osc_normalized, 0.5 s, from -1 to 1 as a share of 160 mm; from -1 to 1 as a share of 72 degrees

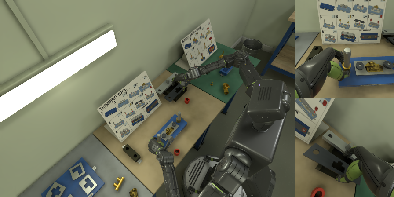R 552 -253 88, 0 -1 -100, 99 -13 0, 74, tips 15 2 124, 23 91 126, 7 91 125, -10 41 66, -22 39 59. L 443 190 55, 10 -58 -81, -99 -13 -2, 25, tips 15 -25 124, 24 -65 125, 6 -65 125, -10 -43 56, -22 -41 51. Base. Camera 167 585 1143, 39 -47 -79, -81 -58 -6

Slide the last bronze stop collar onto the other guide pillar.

[0.020, 0.010, -0.189, -0.001, 0.007, 0.000, -0.55, 0.000, 0.000, 0.000, 0.000, 0.000, 0.000, 0.000, 0.000, 0.000, 0.000, 0.000, 0.000, 0.000, 0.000, 0.000, 0.000, 0.000, 0.000, 0.000, 0.000, 0.000, 0.45, -0.006, 0.134, 0.031, 0.011, -0.070, 0.015, 0.003, -0.075, 0.024, 0.000, 0.000, 0.000, 0.000, 0.000, 0.000, 0.000, 0.000, 0.000]
